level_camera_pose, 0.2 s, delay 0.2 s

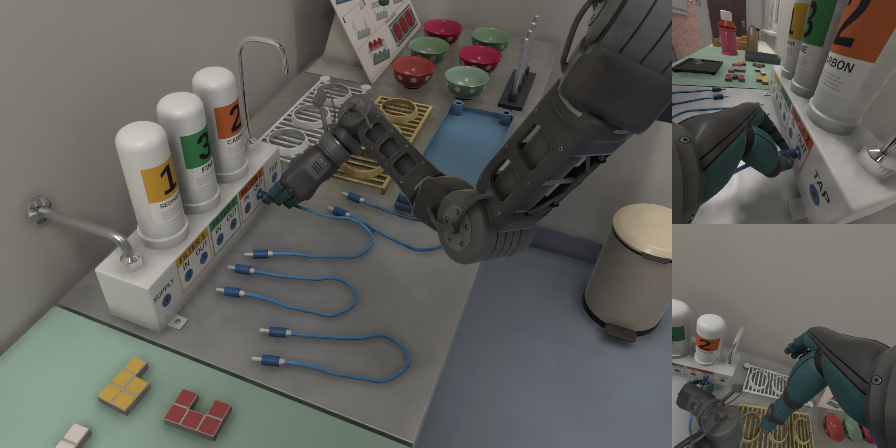R 29 331 963, -9 100 -1, -77 -7 63, 96, tips 15 -12 123, 21 106 124, 4 106 125, -13 107 122. L -122 683 872, -63 74 25, 37 0 93, 2, tips 15 -36 124, 16 -59 125, 7 -45 62, -10 -43 55. Base. Camera 737, 0 65 76, 100 0 0
R507583491491600499423493563096t500500500i500500500m500500500r500500500 L470671468437574525537500593002t500500500i500500500m500500500r500500500 B500500500

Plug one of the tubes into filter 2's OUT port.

L468670470437573525537500593000t505470486i506530485
